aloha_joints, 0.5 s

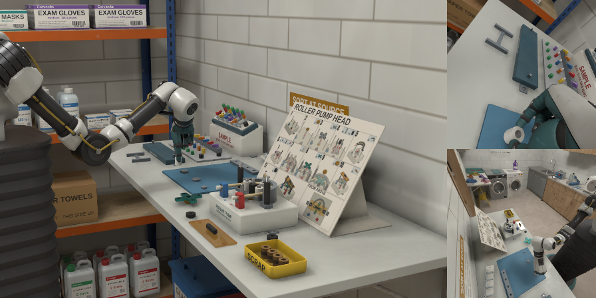R joints 36 0 87 33 -101 -50, 555 -138 66, 0 0 -100, 47 88 0, 7, tips 14 30 124, 16 61 125, 7 43 68, -10 40 61, -21 40 55. Torso joints 433. Base. Camera -451 -1739 554, 58 78 -24, 80 -60 0
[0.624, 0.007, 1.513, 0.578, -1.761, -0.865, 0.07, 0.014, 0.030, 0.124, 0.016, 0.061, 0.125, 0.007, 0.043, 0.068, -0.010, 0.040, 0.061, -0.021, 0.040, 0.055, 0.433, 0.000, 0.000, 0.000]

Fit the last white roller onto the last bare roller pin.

[0.624, 0.393, 1.661, 0.955, -1.826, -0.695, 0.00, 0.017, 0.044, 0.120, 0.017, 0.050, 0.120, 0.007, 0.043, 0.063, -0.010, 0.040, 0.058, -0.021, 0.041, 0.052, 0.433, 0.000, 0.000, 0.000]
